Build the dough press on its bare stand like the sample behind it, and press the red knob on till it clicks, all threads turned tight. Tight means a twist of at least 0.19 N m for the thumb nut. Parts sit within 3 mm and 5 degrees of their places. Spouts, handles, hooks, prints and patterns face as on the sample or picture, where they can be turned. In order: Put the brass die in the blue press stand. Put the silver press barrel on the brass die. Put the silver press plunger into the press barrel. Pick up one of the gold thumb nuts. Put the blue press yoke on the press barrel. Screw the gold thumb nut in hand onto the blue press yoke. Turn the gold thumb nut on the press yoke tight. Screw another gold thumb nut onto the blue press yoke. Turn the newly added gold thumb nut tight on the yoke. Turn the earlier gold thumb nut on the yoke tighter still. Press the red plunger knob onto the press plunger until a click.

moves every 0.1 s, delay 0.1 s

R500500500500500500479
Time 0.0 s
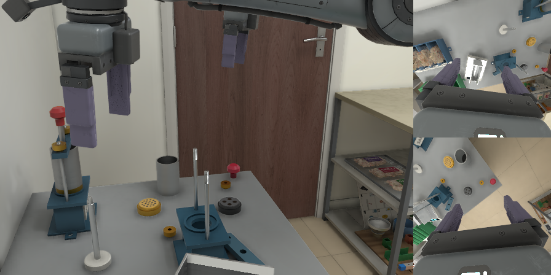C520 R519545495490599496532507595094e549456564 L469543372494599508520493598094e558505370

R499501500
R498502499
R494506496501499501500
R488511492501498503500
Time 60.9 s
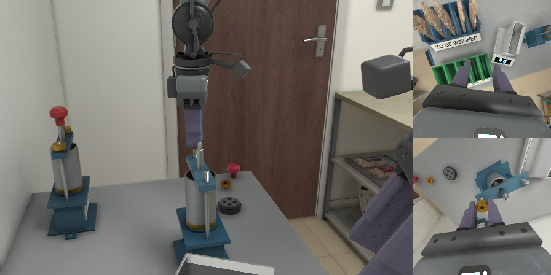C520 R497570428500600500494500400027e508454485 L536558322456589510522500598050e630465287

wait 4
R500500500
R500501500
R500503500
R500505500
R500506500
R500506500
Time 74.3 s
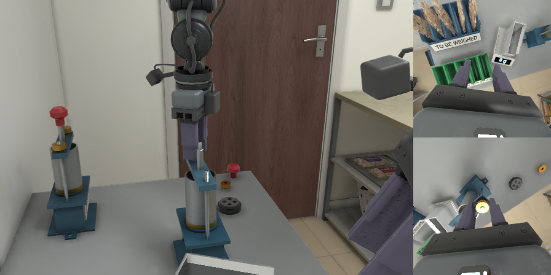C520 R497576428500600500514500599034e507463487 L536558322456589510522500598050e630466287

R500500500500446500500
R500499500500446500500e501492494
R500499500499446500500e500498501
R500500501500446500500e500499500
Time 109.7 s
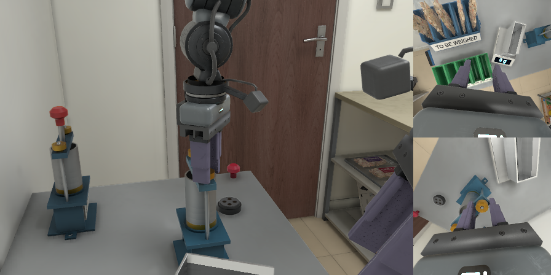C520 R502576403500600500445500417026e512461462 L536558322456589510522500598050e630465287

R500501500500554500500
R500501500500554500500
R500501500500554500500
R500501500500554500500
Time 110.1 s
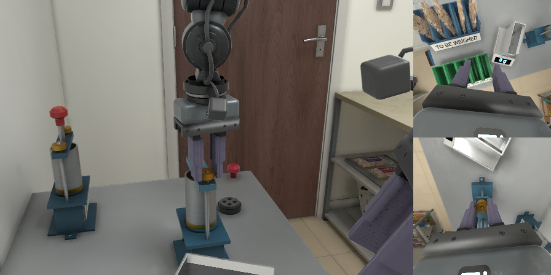C520 R502576403500600500401500484025e511469466 L536558322456589510522500598050e630465287

R500501500500554500500
R500501500500554500500
R500501500500554500500
R500501500500554500500
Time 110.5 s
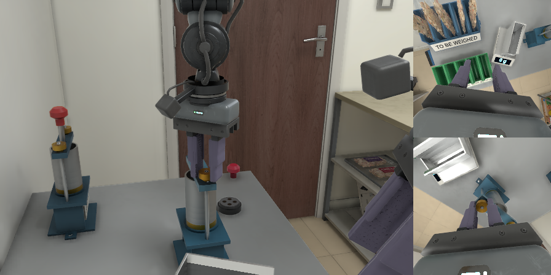C520 R502576403500600500422500563025e511477469 L536558322456589510522500598050e630465287

R500501500500554500500
R500501500500554500500e500504500
R500501500500554500500e500500500
R500501500500554500500e500500499
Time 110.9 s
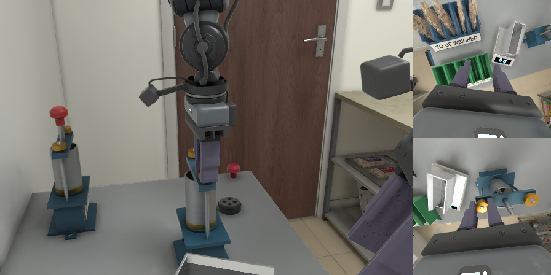C520 R502576403500600500495500600025e511480470 L536558323456589510522500598050e630466287

R500501500500554500500e500499500
R500501500500554500500e500501500
R500501500500554500500e500499499
R500501500500554500500e500500500
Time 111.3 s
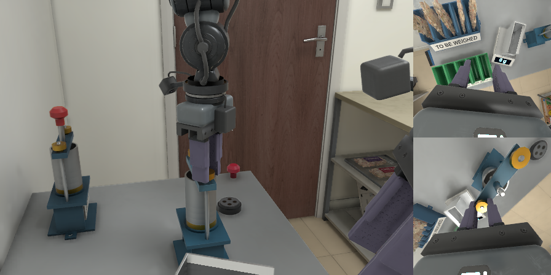C520 R502576403500600500570500571025e511480470 L536558323456589510522500598050e630466287

R500501500500554500500e500500499
R500501500500555500500e500499499
R500501500500555500500e500501500
R500501500500554500500e500501500
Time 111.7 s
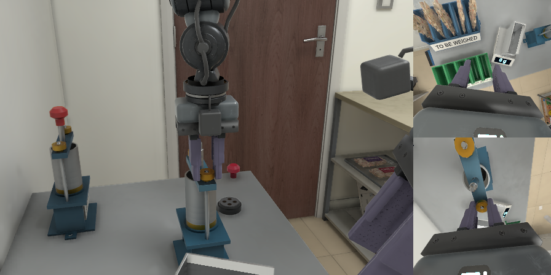C520 R502576403500600500600500505025e511480470 L536558323456589510522500598050e630466287

R500501500500554500500e501504501
R500501500500554500500e501502501
R500501500500552500500e500501499
R500501500500543500500
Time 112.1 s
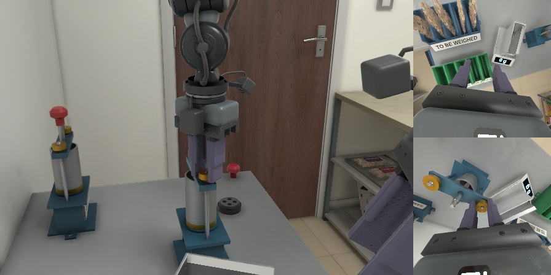C520 R502576403500600500563500423025e511481470 L536558322456589510522500598050e630466287

R500501500500532500500
R499501500500518500500
hold
hold
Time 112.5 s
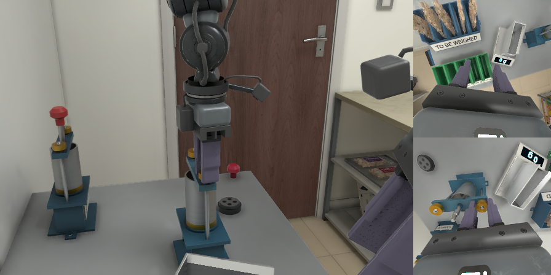C520 R502576403500600500529500404025e512483471 L536558322456589510522500598050e630466287

hold
R500501500500496500510
R500501500500489500509
R500501500500471500500
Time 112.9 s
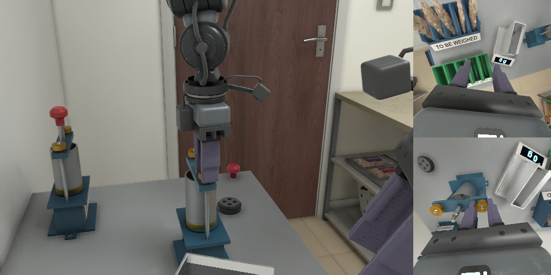C520 R502576403500600500530500405025e512483471 L536558322456589510522500598050e630466287

R499501500500454500500
R500500499500446500500e498483494
R500499499500445500500
R500499500500446500500
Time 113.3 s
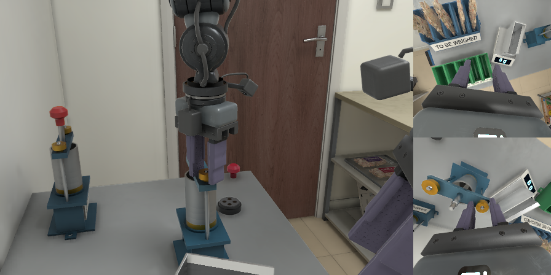C520 R502576403500600500585500448034e511477468 L536558323456589510522500598050e630466287

R500500500500446500500
R500500500500446500500e500484492
R500500500500446500500
R500500500500446500500
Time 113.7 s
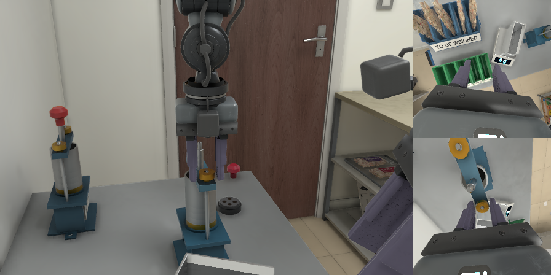C520 R502576403500600500598500518034e511472467 L536558323456589510522500598050e630466287

R500500500500446500500e503482492
R500500500500446500500
R500500500500446500500
R500500500500446500500
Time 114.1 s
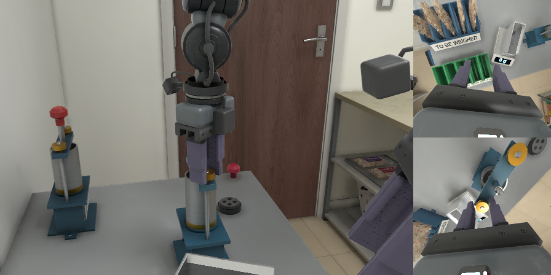C520 R502576403500600500543500590034e512463462 L536558322456589510522500598050e630466287

R500500500500446500500e501492496
R500500500500447500500e500499500
R500500500500447500500e499499501
R500500500500446500500e500500500
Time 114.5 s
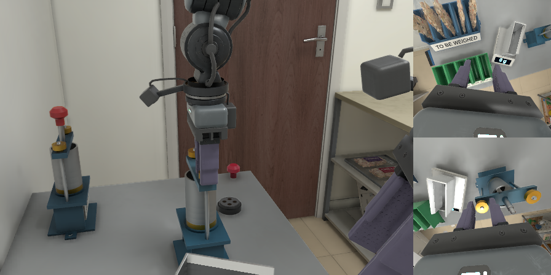C520 R502576403500600500472500596034e513461461 L536558322456589510522500598050e630466287

R500500500500446500500e499502502
R500500500500446500500e499501502
R500500500500446500500e500500500
R500500500500446500500e500500500
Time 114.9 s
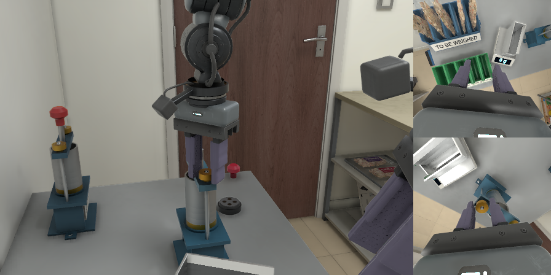C520 R502576403500600500410500544034e512461461 L536558323456589510522500598050e630466287

R500501499500446500500e500499499
R500501500500445500500e501498498
R500499500500445500500e500498500
R500500500500446500500e501501499
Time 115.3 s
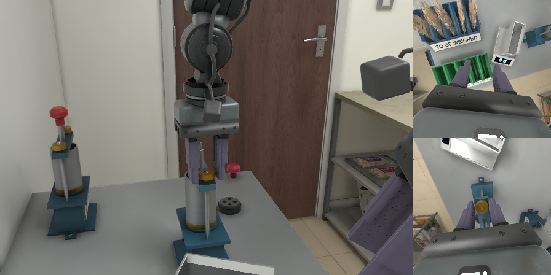C520 R502577403500600500408500462034e513460460 L536558323456589510522500598050e630466287

R500500500500448500500
R500500500500457500500
R500500500501468500500e503492494
R500500501500483500500
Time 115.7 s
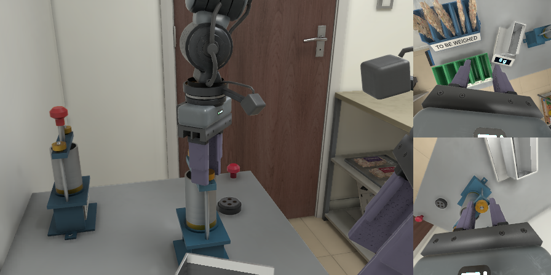C520 R502576403500600500465500406034e514457458 L536558322456589510522500598050e630466287

R500500500500495500500
hold
hold
R500500500500504500485
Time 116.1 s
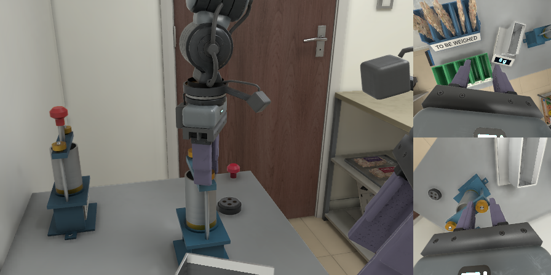C520 R502577403500600500474500403034e514457458 L536558322456589510522500598050e630466287

R500500500500511500500
R500500500500528500500
R500500500500545500500
R500500500500553500500
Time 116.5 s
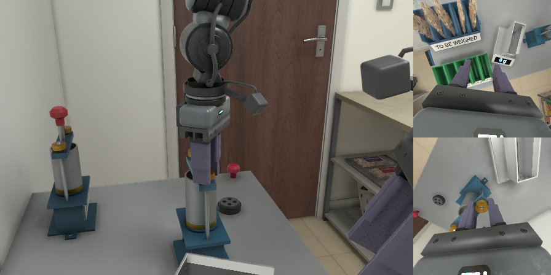C520 R502576403500600500446500416026e513461461 L536558323456589510522500598050e630466287

R500500500500554500500
R500500500499554500500
R500500500499554500500
R500500500500555500500
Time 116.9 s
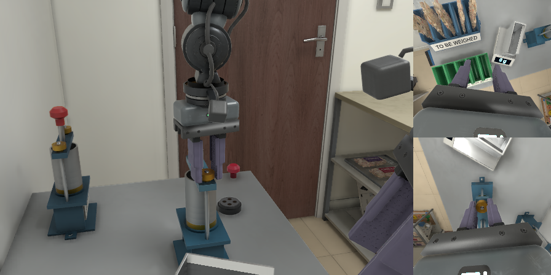C520 R502577403500600500401500484025e511469465 L536558322456589510522500598050e630466287

R500500500500554500500
R500500500500554500500
R500500500500554500500
R500500500500554500500
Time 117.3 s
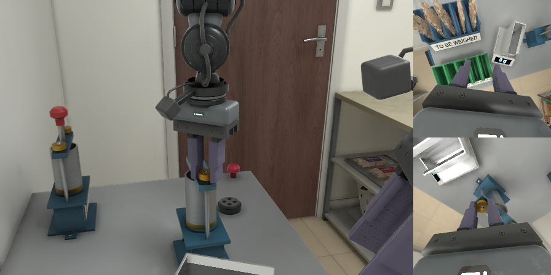C520 R502577403500600500416500555025e511475468 L536558322456589510522500598050e630466287

R500500500500554500500
R500500500500554500500
R500500500500554500500e501504501
R500500500500554500500e500498499
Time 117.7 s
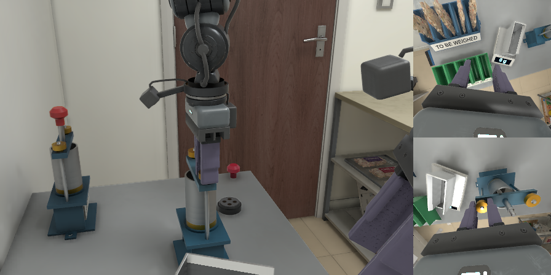C520 R502577403500600500495500600025e512481470 L536558322456589510522500598050e630466287

R500500500500554500500e500498499
R500500500500554500500e500499499
R500500500500554500500e500501500
R500500500500554500500e500499500
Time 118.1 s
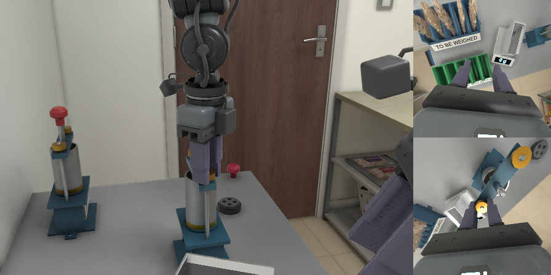C520 R502577403500600500571500571025e512481470 L536558322456589510522500598050e630466287

R500500500500554500500e500500500
R500500500500554500500e500500500
R500500500500554500500e500499500
R500500500500554500500e500500500
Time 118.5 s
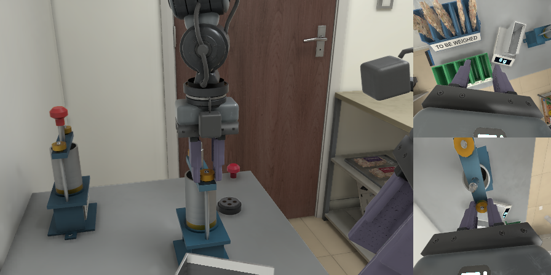C520 R502577403500600500600500495025e512481470 L536558323456589510522500598050e630466287

R500500500500554500500e500499500
R500500500500554500500e500502500
R500500500500553500500
R500500500500544500500
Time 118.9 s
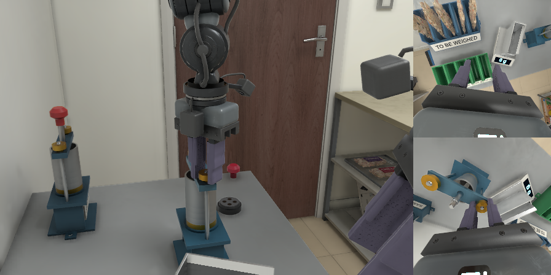C520 R502577403500600500564500423025e512483470 L536558323456589510522500598050e630466287

R500500500500532500500
R500500500500518500500
hold
hold
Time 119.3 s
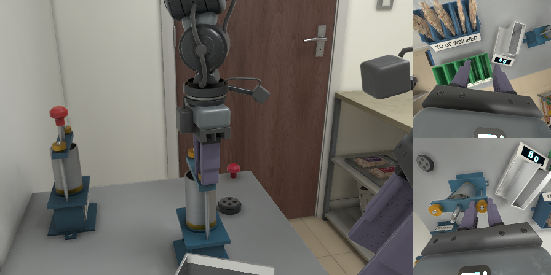C520 R502577403500600500528500404025e512485471 L536558322456589510522500598050e630466287

R500500500500496500510
R500500500500489500509
R500500500500471500500e498489497
R500500500500454500500
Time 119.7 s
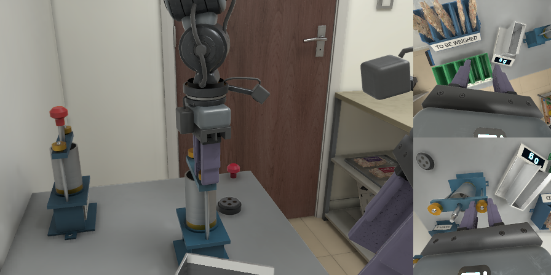C520 R502577403500600500541500409029e512483470 L536558323456589510522500598050e630466287

R500500499500447500500
R500500500500446500500
R500500500500446500500
R500500500500446500500e499483495
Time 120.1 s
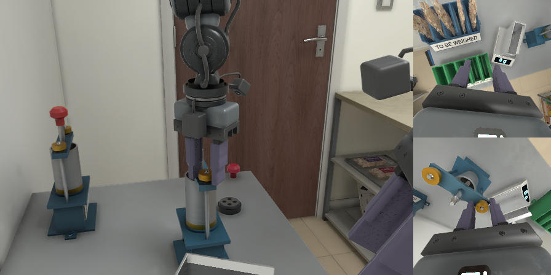C520 R502577403500600500594500466034e511478469 L536558322456589510522500598050e630466287

R500500500500446500500
R500499500500446500500
R500500500500446500500e501482494
R500500500500446500500
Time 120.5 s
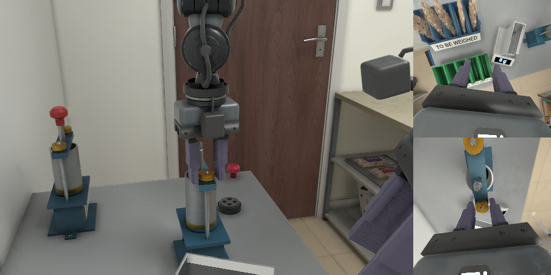C520 R502577403500600500592500538034e511472467 L536558322456589510522500598050e630466287

R500500500500446500500
R500500500500446500500
R500499500500446500500e503481490
R500499500500446500500e503485492
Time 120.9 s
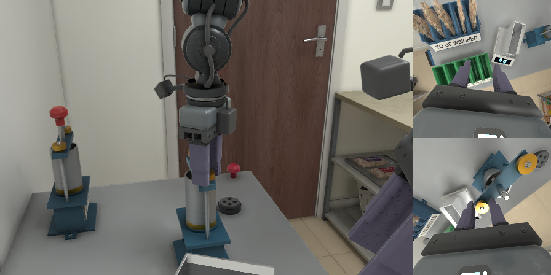C520 R502577403500600500524500597034e512462462 L536558323456589510522500598050e630466287

R500500500500446500500e502492495
R500500500500446500500e501497498
R500500500500446500500e500500500
R500501500500446500500e498504503
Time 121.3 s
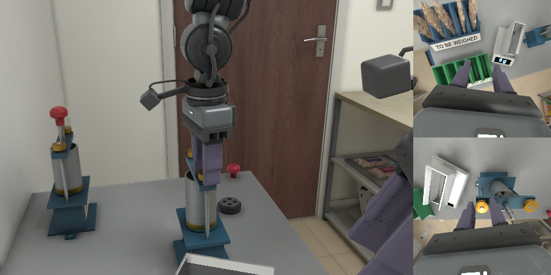C520 R502577403500600500444500583034e513461460 L536558322456589510522500598050e630466287

R500500500500446500500e498502502
R500500500500446500500e500500500
R500500500500446500500e500497499
R500500500500446500500e500501500
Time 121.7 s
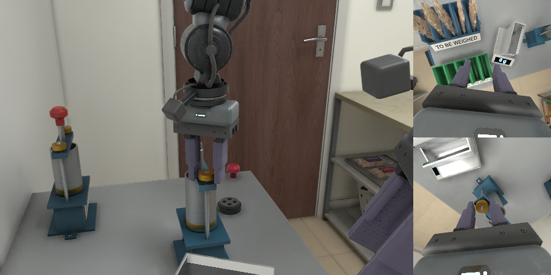C520 R502577403500600500403500524034e513461461 L536558322456589510522500598050e630466287

R499499499500446500500e500501500
R500501500500446500500e500498499
R501500500500446500500e500497499
R500499500500447500500e500499500
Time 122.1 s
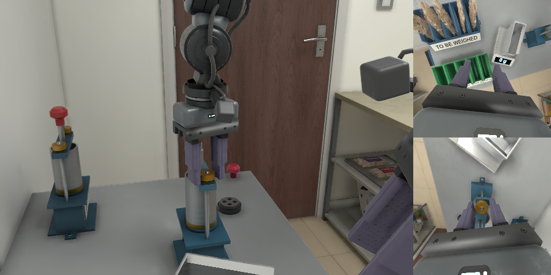C520 R502577403500600500423500436034e513460460 L537558323456589510522500598050e630466287

R500500500500456500500
R500500500500468500500
R500500500500483500500
R500500500500495500500
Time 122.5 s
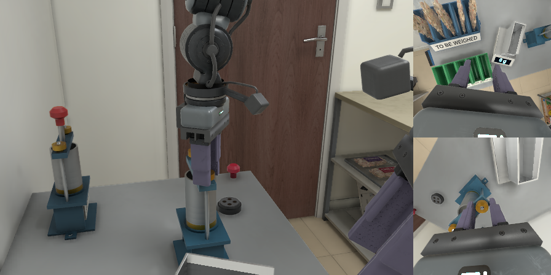C520 R502577403500600500473500404034e514458459 L536558322456589510522500598050e630466287

hold
hold
R500500500500504500485
R500500500500511500500
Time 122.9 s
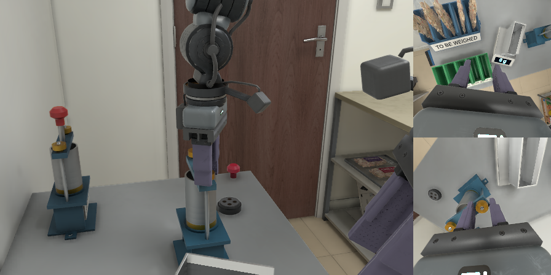C520 R502577403500600500475500403034e514458459 L536558322456589510522500598050e630466287

R500500500500529500500
R500500500500546500500
R500500500500552500500
R500500500500553500500
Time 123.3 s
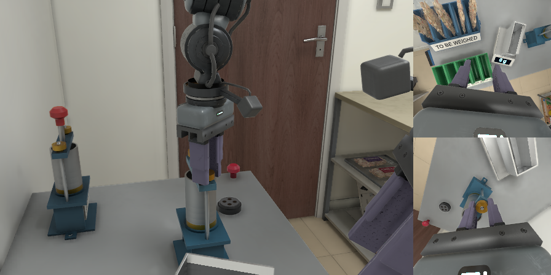C520 R502577403500600500437500423027e512462461 L536558323456589510522500598050e630466287

R500500500500554500500
R500500500500555500500
R500500500500554500504
R500500500500554500500
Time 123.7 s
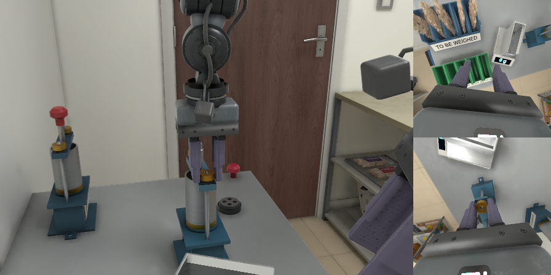C520 R502577403500600500400500505026e511472466 L536558322456589510522500598050e630466287

R500500500500554500500
R500500500500554500500
R500500500500554500500
R500500500500554500500
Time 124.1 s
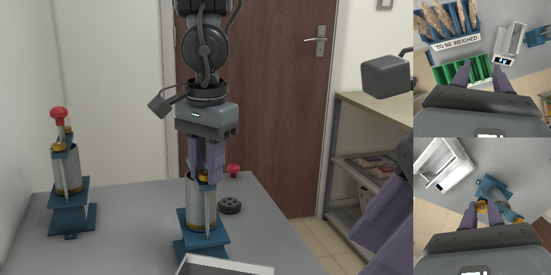C520 R502577403500600500437500578026e511479469 L536558322456589510522500598050e630466287

R500500500500554500500e501506502
R500500500500554500500e501502501
R500500500500554500500e500500500
R500500500500554500500e500499500
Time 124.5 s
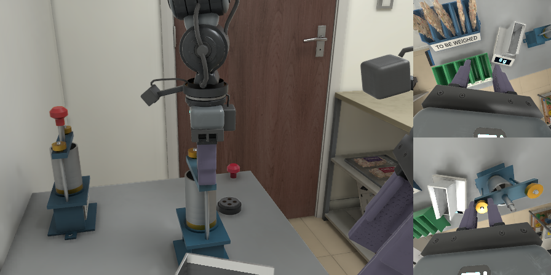C520 R502577403500600500516500599026e512481470 L536558323456589510522500598050e630466287

R500500500500554500500e500500500
R500500500500554500500e500500500
R500500500500554500500e500502500
R500500500500554500500e500500500
